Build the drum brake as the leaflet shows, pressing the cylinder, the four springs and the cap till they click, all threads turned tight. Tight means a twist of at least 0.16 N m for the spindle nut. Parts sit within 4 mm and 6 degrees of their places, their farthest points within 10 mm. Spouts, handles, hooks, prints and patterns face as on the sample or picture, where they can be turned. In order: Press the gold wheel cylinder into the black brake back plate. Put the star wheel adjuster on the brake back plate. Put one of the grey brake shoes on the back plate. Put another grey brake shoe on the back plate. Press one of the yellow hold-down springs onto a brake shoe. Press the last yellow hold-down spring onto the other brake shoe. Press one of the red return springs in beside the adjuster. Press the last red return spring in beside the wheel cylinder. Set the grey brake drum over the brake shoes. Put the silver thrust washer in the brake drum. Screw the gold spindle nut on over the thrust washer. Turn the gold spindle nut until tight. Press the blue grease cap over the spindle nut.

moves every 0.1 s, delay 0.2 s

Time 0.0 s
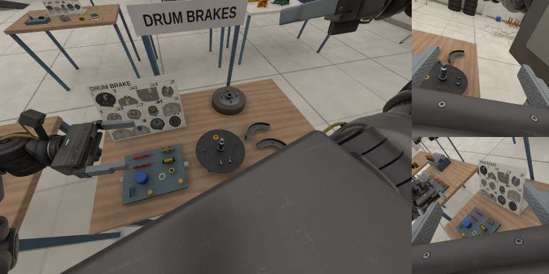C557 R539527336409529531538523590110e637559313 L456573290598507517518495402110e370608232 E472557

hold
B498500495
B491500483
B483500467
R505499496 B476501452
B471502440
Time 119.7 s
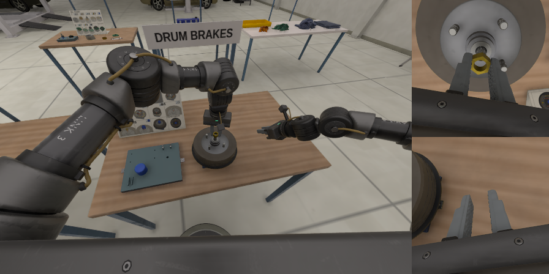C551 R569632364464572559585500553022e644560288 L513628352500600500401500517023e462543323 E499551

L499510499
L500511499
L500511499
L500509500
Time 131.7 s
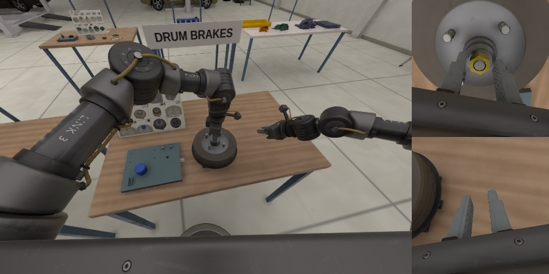C551 R569632364464572559585500553022e644560288 L513634352500600501503501400036e462543323 E499551

L500500499500437500500e501503500
L500500500500437500500e501502500
L500500500500437500500e500499500
L500500500500437499500e499497500
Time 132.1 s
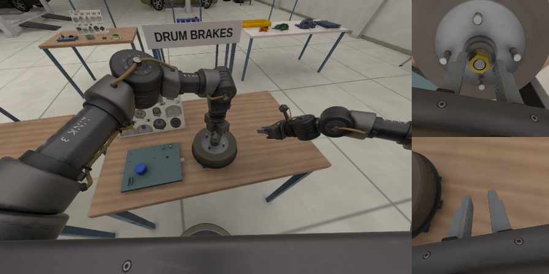C551 R569632364463572559585500553022e644560288 L512634352500600500579500438036e462545324 E499551

L500500500500438500500e500500500
L499500500500438500500e500501500
L500500500500437500500e499498500
L500500500500437500500e500500500
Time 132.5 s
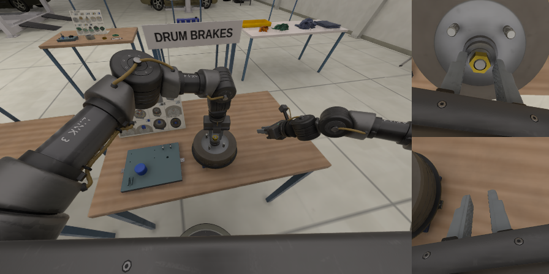C551 R569632364464572559585500553022e644560288 L512634352500600500598500520036e462545324 E499551

L500500499500437500500e500501500
L500500499500437500500e500500500
L500499500500437500500e500499500
L500499500500438500500e500499500
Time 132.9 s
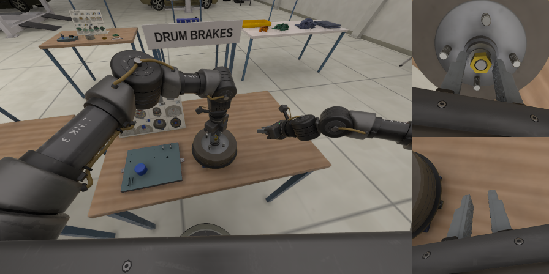C551 R569632364464572559585500553022e644560288 L512634352500600500557500582036e462545324 E499551

L500500500500438499500e500500500
L500500500500437499500e499498500
L499500500500437500500e500500500
L499500500500437500500e501503500
